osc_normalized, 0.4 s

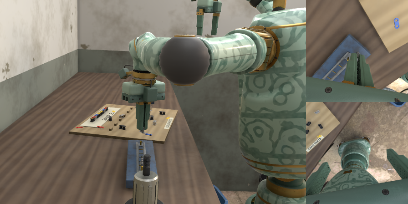R 394 -118 1172, 0 0 -100, 0 -100 0, 110. L 317 374 922, 1 0 -100, -37 -93 0, 3. Camera -229 1091 1205, 57 -79 -23, -81 -59 5

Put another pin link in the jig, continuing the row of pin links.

[-0.001, 0.001, 0.001, 0.000, 0.000, 0.000, -1.00, -0.261, 0.336, 0.001, -0.004, -0.003, -0.444, 1.00]
